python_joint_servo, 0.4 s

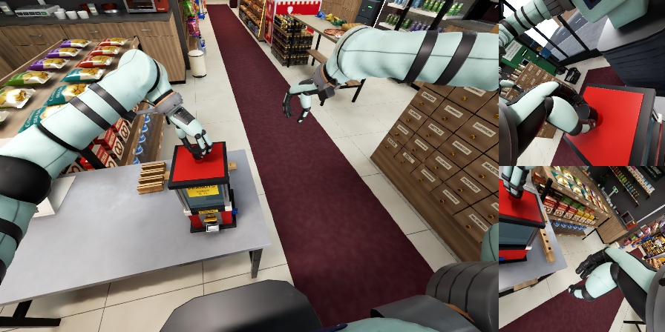R joints 102 82 -90 109 111 -57 36, 508 -234 383, 0 0 -100, 87 49 0, 22, tips 13 22 104, 18 57 105, 4 57 105. L joints 78 34 -50 73 149 -114 -31, 477 41 330, -1 -1 -100, 57 82 -1, 24, tips 13 -21 104, 18 -57 105, 3 -57 105. Torso joints 305. Base. Head -12 45. Camera 107 -19 672, 64 -15 -75, -21 -98 1
right.servo_j([1.786, 1.439, -1.578, 1.902, 1.933, -0.991, 0.628])
right.gripper.move(0.022)
right.move_thumb(0.013, 0.022, 0.104)
right.move_index(0.018, 0.057, 0.105)
right.move_middle(0.004, 0.057, 0.105)
left.servo_j([1.366, 0.593, -0.864, 1.281, 2.597, -1.992, -0.543])
left.gripper.move(0.024)
left.move_thumb(0.013, -0.021, 0.104)
left.move_index(0.018, -0.057, 0.105)
left.move_middle(0.003, -0.057, 0.105)
torso.move(0.305)
base.move(0.000, 0.000, 0.000)
head.move(-0.208, 0.787)

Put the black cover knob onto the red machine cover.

right.servo_j([1.788, 1.437, -1.578, 1.902, 1.933, -0.992, 0.631])
right.gripper.move(0.023)
left.servo_j([1.432, 0.523, -0.916, 1.131, 2.777, -2.221, -0.676])
left.gripper.move(0.009)
left.move_thumb(0.014, -0.035, 0.100)
left.move_index(0.017, -0.044, 0.102)
left.move_middle(0.004, -0.052, 0.103)
head.move(-0.206, 0.787)
